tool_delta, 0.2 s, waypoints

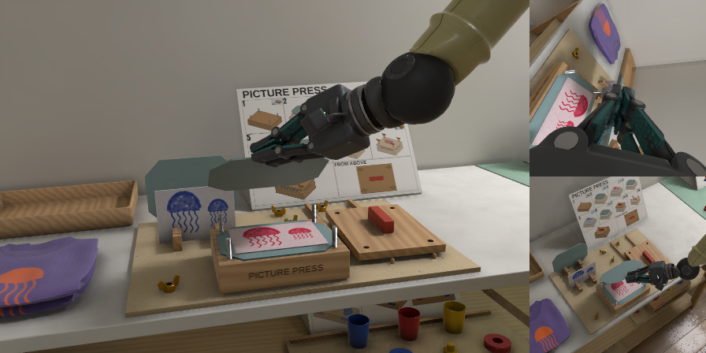R 1 159 723, -77 42 48, -10 -82 56, 2. Base. Camera 376, -1 26 97, 100 4 0

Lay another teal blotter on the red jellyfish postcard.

R494472500497499496498 B500500500
